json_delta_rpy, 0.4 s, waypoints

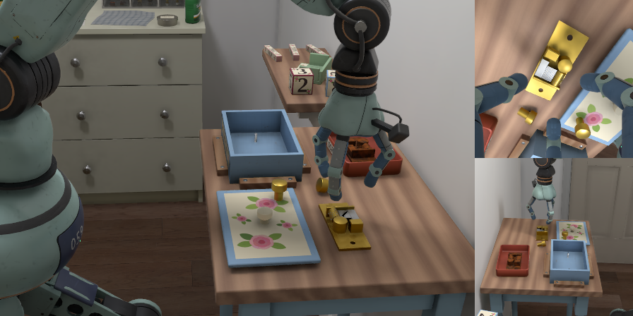R 499 -105 82, 0 0 -100, -99 -11 0, 64, tips 0 -40 146, 35 20 147, -34 20 146. Base. Camera 346 -911 541, -1 88 -47, 100 3 2

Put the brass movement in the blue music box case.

{"arm": {"position": {"x": 1.2, "y": -7.6, "z": -62.3}, "rotation": {"roll": 0.0, "pitch": -0.1, "yaw": -4.1}, "thumb": {"thumb_x": 0.0, "thumb_y": -0.2, "thumb_z": 0.0}, "index": {"index_x": 0.2, "index_y": 0.2, "index_z": 0.0}, "middle": {"middle_x": -0.2, "middle_y": 0.2, "middle_z": 0.0}}, "base": {"forward": -0.1, "left": -0.1, "turn_left": 0.0}}
